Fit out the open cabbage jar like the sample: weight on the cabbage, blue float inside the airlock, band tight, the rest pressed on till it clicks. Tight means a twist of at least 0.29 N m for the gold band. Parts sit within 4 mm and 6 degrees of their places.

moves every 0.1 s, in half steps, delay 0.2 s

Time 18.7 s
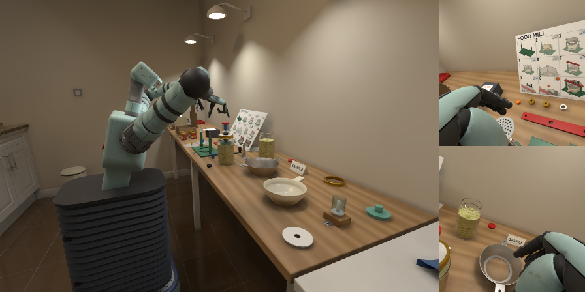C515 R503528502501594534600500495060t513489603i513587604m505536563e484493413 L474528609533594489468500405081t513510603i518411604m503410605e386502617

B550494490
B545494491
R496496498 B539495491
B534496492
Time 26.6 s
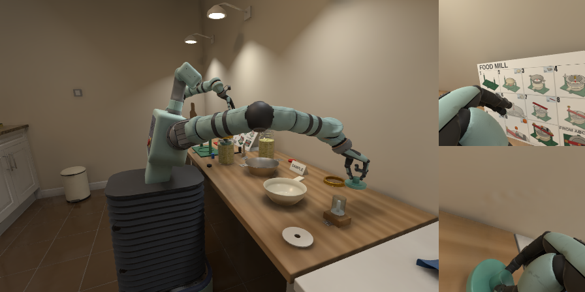C515 R616575425505600498593494463008t513525604i513554605m505537553e523516407 L521528613532594488463501407081t513510603i518411604m503410605e430502626

R464460596500480500500
R465462594502482501500
R465464594502482501500
R464466596500480500500
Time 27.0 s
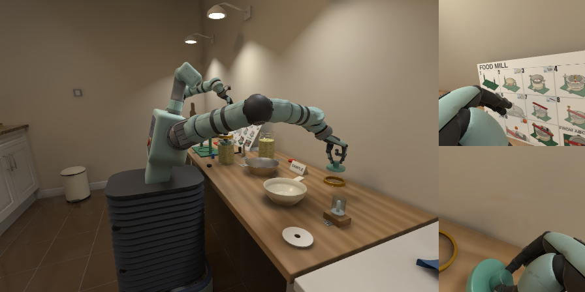C515 R609567445505600498597494476008t513525604i513554605m505538553e523512409 L521528613532594488463501407081t513510603i518411604m503410605e430502626

R464466596500480500500e514478538
R464466596501480503500
R464466596501482503500
R465468594500482500500
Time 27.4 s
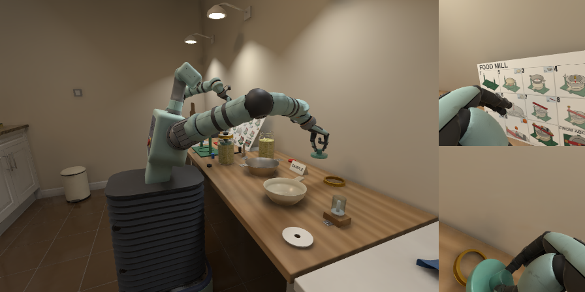C515 R602561467505600499599494491008t513525604i513554605m505538553e525507415 L521528613532594488463501407081t513510603i518411604m503410605e430502626

R463470593500480500500
R463470593502480501500
R465470594502482501500
R465472594501482498500
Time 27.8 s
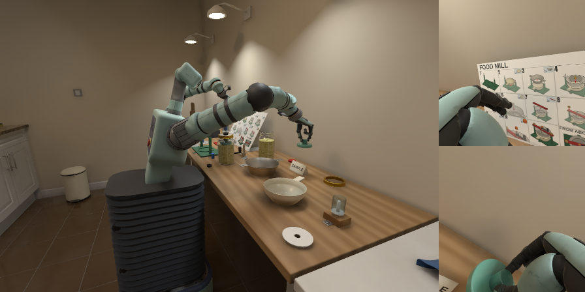C515 R594554488505600500600495505008t513525604i513554605m505538553e527503425 L521528613532594488463501407081t513510603i518411604m503410605e430502626

R464472596501480498500
R464474596502480501500
R465476594502480501500
R465478594500480500500
